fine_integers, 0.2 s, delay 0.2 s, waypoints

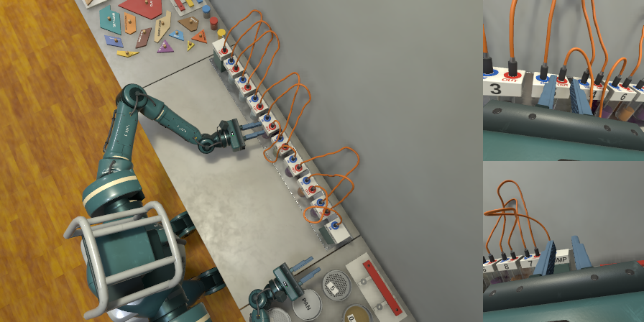R 490 -255 204, 97 7 23, 7 -100 4, 28. L 583 251 152, 98 -21 1, -21 -98 1, 24. Base. Camera 235 -139 1429, 17 23 -96, 88 -48 4
49005,-25462,20407,-19352,-1139,-24392,2846,58313,25145,15226,20945,-2068,21206,2446,0,0,0

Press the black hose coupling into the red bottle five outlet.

49003,-25461,20383,-19439,-1171,-24377,2846,61191,24650,15241,20946,-2060,21208,2446,5,4,0
